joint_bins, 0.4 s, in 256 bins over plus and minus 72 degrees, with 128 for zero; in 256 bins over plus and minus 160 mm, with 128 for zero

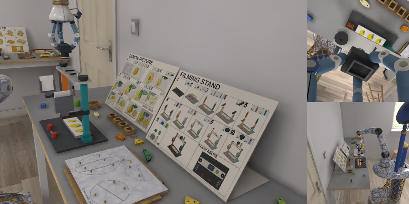R joints 0 15 -39 99 10 70 50, 416 -223 337, 0 0 -100, -2 -100 0, 42, tips 0 -29 146, 26 14 146, -26 14 146. Torso joints 589. Base. Camera 167 -1270 476, 51 79 -33, 85 -53 4

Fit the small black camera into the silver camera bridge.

145 143 129 116 137 128 109 50 128 128 128 128 128 128 128 128 128 128 128 128 128
